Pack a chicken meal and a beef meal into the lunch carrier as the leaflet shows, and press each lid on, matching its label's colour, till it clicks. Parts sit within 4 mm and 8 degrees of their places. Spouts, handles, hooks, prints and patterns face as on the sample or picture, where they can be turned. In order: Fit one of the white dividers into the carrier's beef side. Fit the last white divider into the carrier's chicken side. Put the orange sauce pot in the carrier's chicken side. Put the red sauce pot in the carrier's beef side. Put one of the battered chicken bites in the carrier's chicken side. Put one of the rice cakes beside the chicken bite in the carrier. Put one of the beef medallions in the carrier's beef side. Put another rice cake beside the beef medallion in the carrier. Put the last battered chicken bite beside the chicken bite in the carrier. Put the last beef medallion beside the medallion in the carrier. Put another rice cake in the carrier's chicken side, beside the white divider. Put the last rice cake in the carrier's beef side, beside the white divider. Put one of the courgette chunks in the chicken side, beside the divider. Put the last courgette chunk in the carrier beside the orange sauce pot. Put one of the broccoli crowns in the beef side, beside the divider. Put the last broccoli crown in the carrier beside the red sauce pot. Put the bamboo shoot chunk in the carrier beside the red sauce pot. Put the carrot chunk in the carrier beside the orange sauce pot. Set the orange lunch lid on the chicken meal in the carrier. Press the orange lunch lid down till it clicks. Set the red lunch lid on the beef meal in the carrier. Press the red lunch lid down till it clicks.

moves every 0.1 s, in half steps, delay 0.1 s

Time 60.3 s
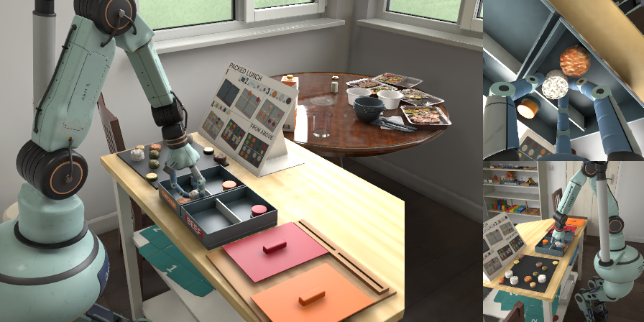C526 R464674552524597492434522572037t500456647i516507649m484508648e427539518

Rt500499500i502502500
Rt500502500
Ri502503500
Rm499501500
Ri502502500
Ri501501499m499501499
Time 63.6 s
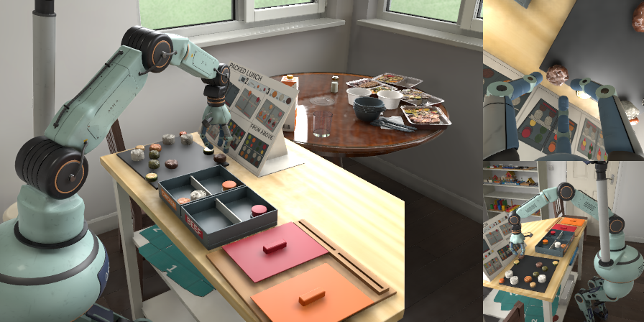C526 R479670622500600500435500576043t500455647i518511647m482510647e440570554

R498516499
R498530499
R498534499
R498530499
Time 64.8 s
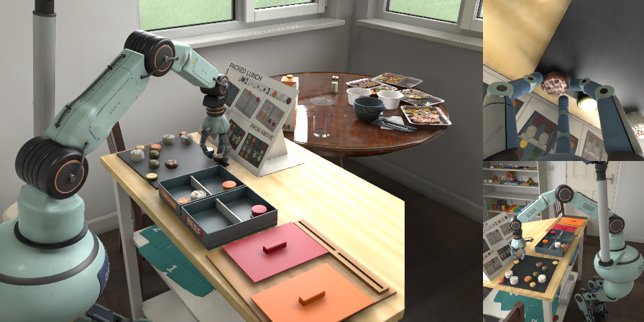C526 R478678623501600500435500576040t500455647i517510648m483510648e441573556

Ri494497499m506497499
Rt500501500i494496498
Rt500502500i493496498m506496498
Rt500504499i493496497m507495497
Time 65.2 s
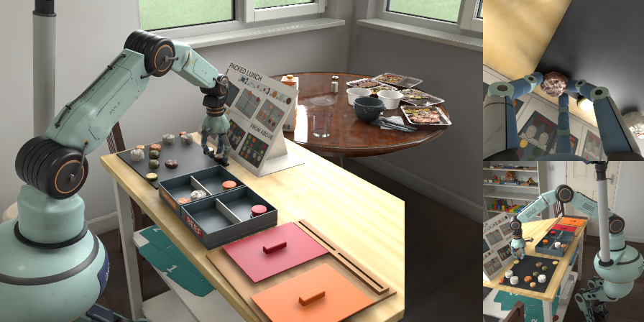C526 R478678623501600500435500576033t500455647i512507648m487508648e441573556

Rt500505499i493495497m507495497
Rt500507499i492495496m508495496
Rt500509499i493495496m508495496
Rt500510498i494495496m507495496
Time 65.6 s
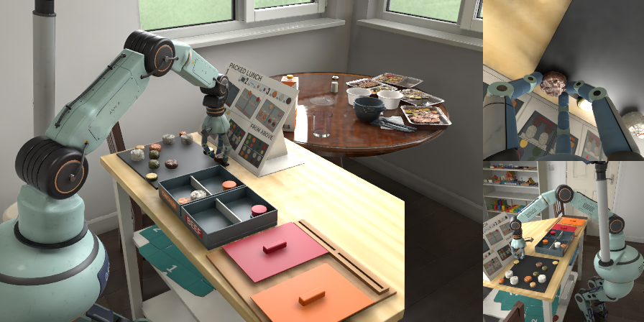C526 R478678623501600500435500576030t500455647i510506647m489506647e441573556

hold
R500496500
R500484500
R499468497
R500446493499504502500
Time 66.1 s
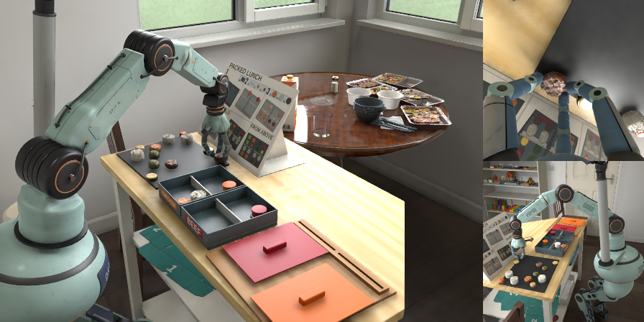C526 R478677623501600500435500576029t500456647i510506647m490507647e441572555

R499430483497508501500
R499428450496510500500
R500442415496514500500
R501466391496516500500
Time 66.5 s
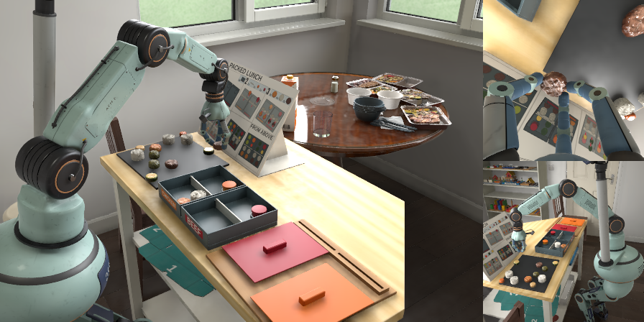C526 R478663617501600499439501579029t500456646i510506647m490507647e439564549

R500488381493516500500
R500498379493518500500
R500500379493520500500
R500500379493520500500
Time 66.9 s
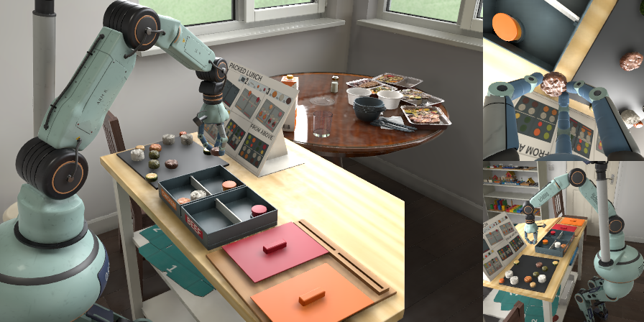C526 R478659592501600495449504586029t500456646i510506647m490507647e436550534

R500500379491520499500
R500502381492520497500
R502502380492522497500
R500500379492520497500
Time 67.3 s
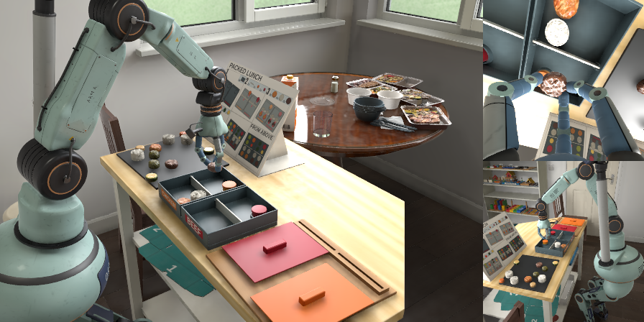C526 R478659566501600491463509592029t500456646i510506647m490507647e432542520

R500500379492520497500
R502500380492518497500
R502502382492518497500
R502510382492516497500
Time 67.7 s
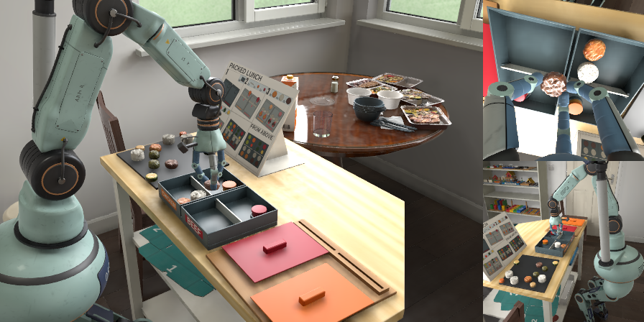C526 R478659539501599487478513597029t500456646i510506647m490507647e427537509

R501518391494514498500
R501530422494514498500
R502536453494512498500
R501524479
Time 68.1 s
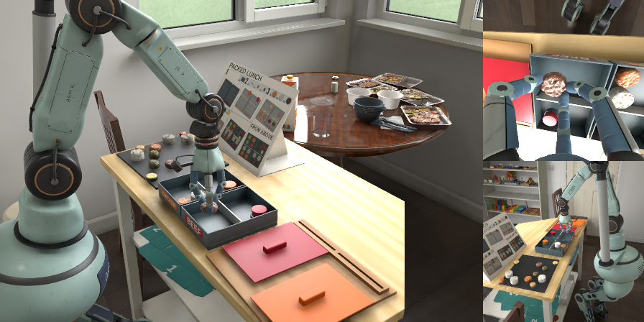C526 R478663516501599483489517598029t500456646i510506647m490507647e426535503

R502508494
hold
R500500500
R500504500
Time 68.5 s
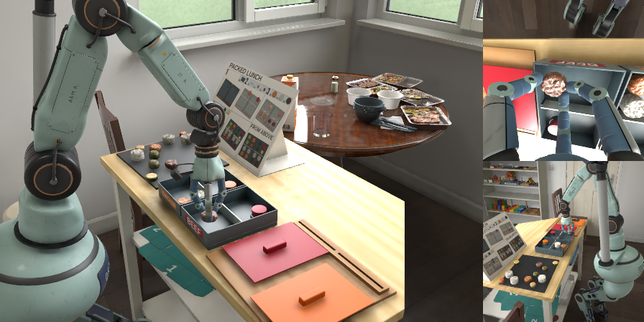C526 R478666514501598481492519598029t500456646i510506647m490507647e428536504

R500518500499502497500
R502532501
R502536501
R502534501
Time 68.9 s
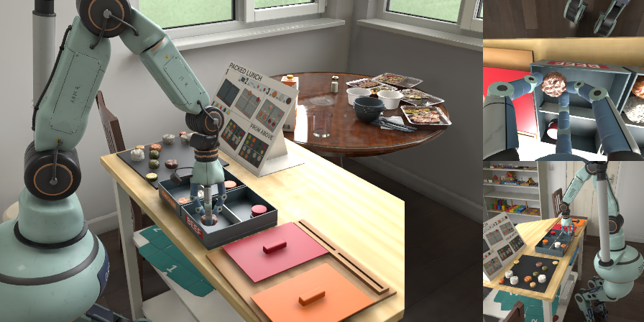C526 R478669514501598481493519598029t500456646i510506647m490507647e431538505

R500526500
R500518500
R500512500
R500508500
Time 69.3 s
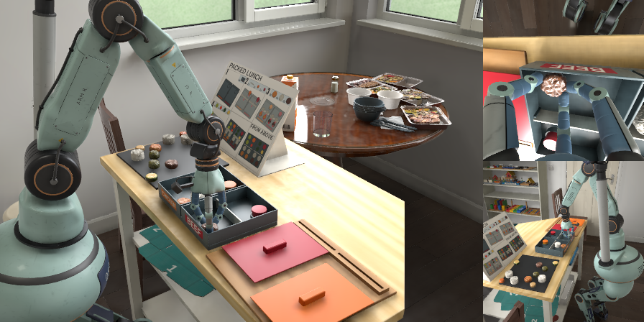C526 R479675514501598481493519598029t500456646i510506647m490507647e435540507

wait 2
R500500500
hold
Rt500493500i504502500m496502500
Rt500488500
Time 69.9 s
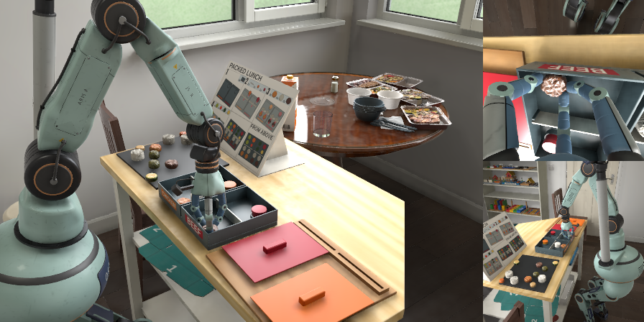C526 R479676514502598481493519598030t500456646i510507647m490507647e436541507

Rt500487500i504502500
Rt500495500i504503500m496502500
Rt500504500i503502500
Rt500509500i502501500
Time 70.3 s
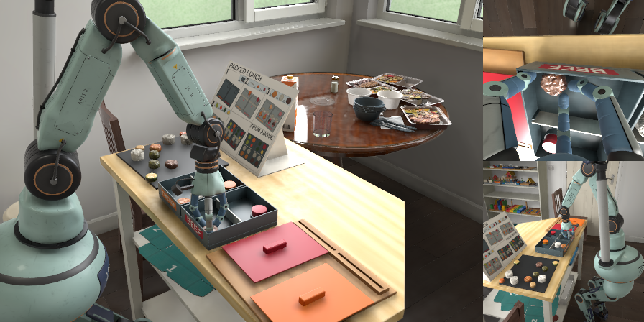C526 R479676514502598481493519598044t500445647i515509647m485509647e436541507

Rt500506500
hold
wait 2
R500488500
R500476500
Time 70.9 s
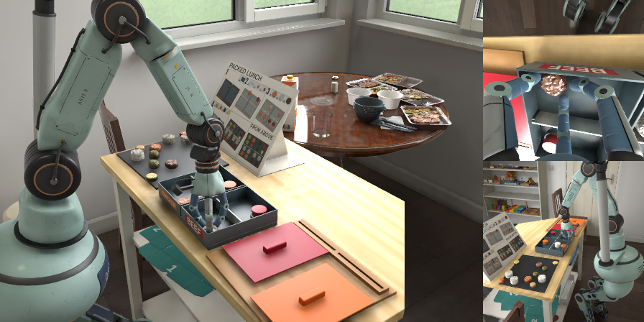C526 R479676514502598481493519598041t500452647i516510647m484510647e436541507

R500458500
R497444505
R480440530
R463446562502498501500
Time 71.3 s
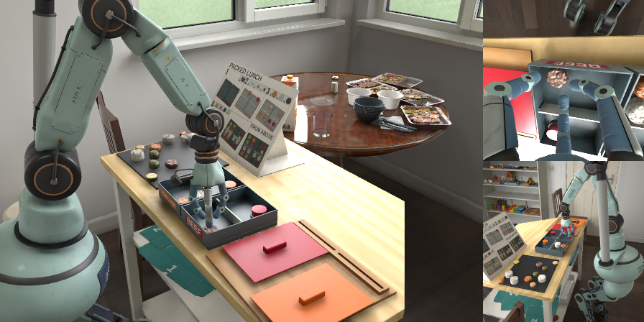C526 R478668514502598481493519598041t500452647i516510647m484510647e429537504

R447468585503494502500
R439490599503494502500
R434500605503494502500
R435502608505494503500
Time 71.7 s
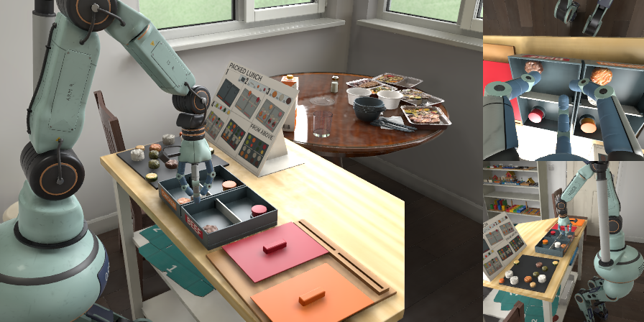C526 R468660531502598482490518598041t500452647i516510647m484510647e421534505

R433502607505494503500
R432502606505494503500
R433502607505492503500
R434502605505492503500
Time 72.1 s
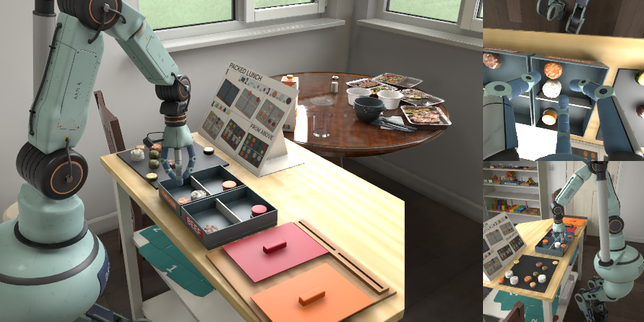C526 R454660554502599484485516598041t500452647i516510647m484510647e421535512

R434502605508492503500
R433502607508494503500
R433502607506494502500
R433502607506492502500
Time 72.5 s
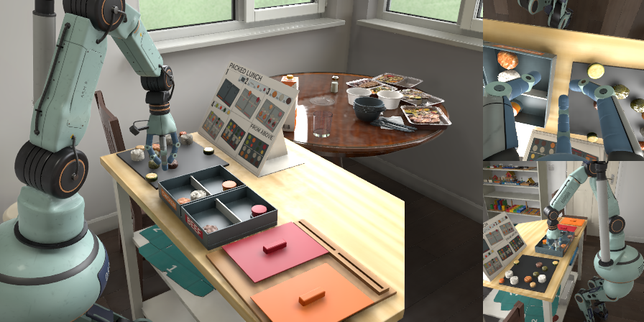C526 R439660577502599488479512597041t500452647i516510647m484510647e420538524

R433502607505492503500
R433502607505492503500
R436504606506492502500
R436508606504494500500
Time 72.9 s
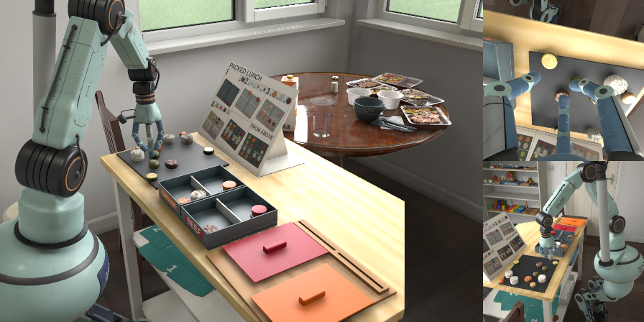C526 R425660600502600491473509596041t500452647i516510647m484510647e416544538

R436518604504494500500
R441530595506494502500
R458542568
R478546538503498502500
